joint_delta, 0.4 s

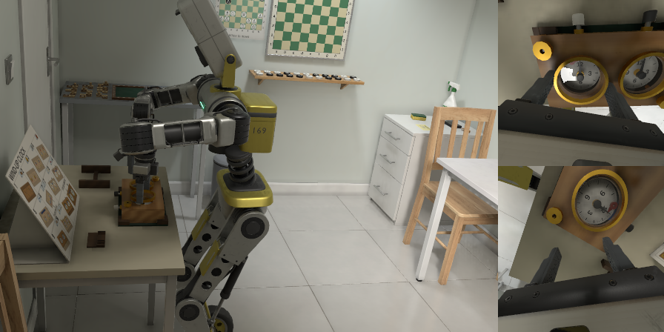R joints 63 42 -77 131 -110 98 130, 305 -124 102, 0 0 -100, 70 71 0, 70. L joints 90 23 -110 123 -101 74 -94, 295 49 80, 0 0 -100, -26 -97 0, 82. Torso joints 406. Base. Camera 379 1680 854, -24 -90 -37, -97 21 11

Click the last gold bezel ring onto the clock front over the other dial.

R500499500500500500500500 L496505495499493497496490 B500500500
